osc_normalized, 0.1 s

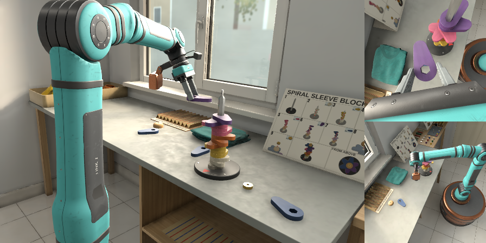R 605 180 251, 19 -38 -90, -89 -46 0, 55. Base. Camera -186 -596 467, 66 70 -28, 73 -68 3

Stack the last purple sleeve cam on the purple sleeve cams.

[-0.008, -0.129, 0.115, 0.009, 0.004, 0.021, 0.11, 0.000, 0.000, 0.000]
